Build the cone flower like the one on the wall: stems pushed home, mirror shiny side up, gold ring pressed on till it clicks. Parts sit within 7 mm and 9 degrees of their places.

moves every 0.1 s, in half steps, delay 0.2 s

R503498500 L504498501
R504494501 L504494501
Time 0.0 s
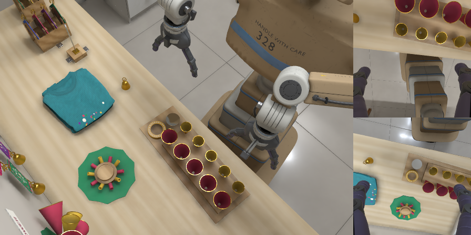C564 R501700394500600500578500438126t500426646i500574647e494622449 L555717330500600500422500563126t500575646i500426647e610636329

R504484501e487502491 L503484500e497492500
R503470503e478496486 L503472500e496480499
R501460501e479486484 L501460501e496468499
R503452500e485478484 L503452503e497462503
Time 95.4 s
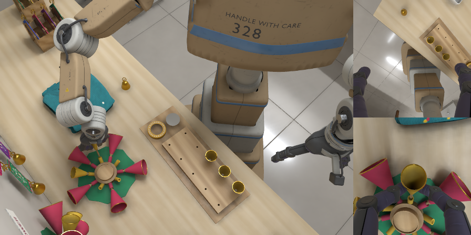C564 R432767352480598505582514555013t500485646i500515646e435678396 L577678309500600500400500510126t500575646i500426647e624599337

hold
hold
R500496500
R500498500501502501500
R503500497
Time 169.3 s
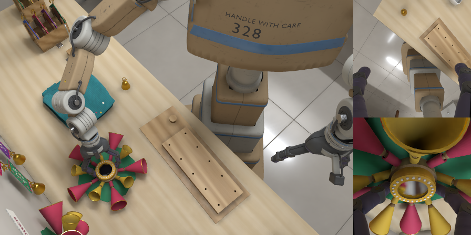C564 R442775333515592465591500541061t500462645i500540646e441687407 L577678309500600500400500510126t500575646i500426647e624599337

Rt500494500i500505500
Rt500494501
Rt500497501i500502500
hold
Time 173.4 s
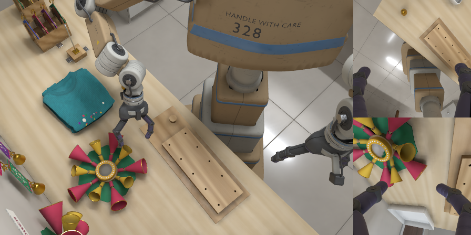C564 R469748350496588453588525539075t500454646i500546647e442684433 L577678309500600500400500510126t500575646i500426647e623599337

hold
hold
hold
hold
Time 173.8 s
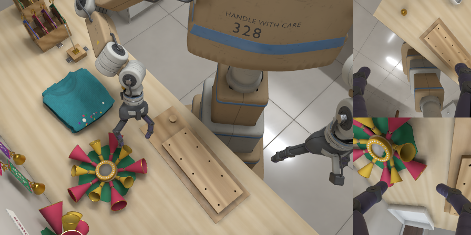C564 R469748350496588453588525539075t500454646i500546647e442684433 L577678309500600500400500510126t500575646i500426647e623599337

done
